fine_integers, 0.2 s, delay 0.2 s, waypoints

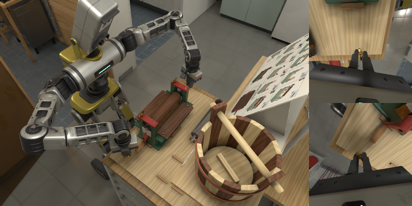R 411 -191 973, 1 0 -100, 62 79 0, 13. L 389 339 967, 0 0 -100, -98 21 0, 13. Base. Camera 819 -457 1932, -41 47 -79, 77 64 -2
41130,-19061,97295,10255,29619,2,1304,38868,33914,96685,19683,-24476,40,1305,0,0,0

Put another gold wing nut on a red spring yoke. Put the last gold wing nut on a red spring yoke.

42153,-15604,104295,-2606,31304,28,35,40662,30201,103685,20526,-23775,40,31,5,4,-5
